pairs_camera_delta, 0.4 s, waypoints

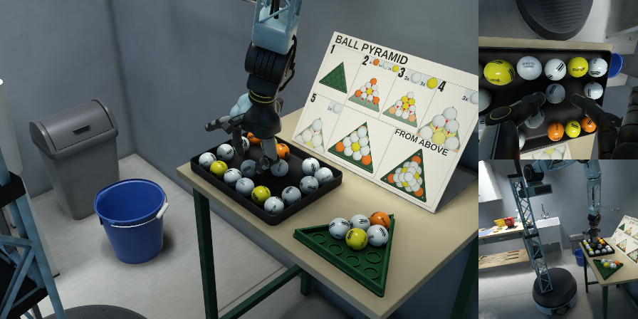R 25 -5 1216, -13 70 70, -61 -61 50, 46, tips 0 -36 176, 30 124 157, 0 34 178, -30 124 157. Camera 736, -3 -83 -56

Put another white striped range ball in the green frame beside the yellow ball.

position x=+0 y=+16 z=+9 rotation rx=+0.0 ry=+0.1 rz=-0.1 grip=-10 thumb thumb_x=+0 thumb_y=+5 thumb_z=+0 index index_x=+0 index_y=+0 index_z=+0 middle middle_x=+0 middle_y=-5 middle_z=+0 ring ring_x=+0 ring_y=+0 ring_z=+0
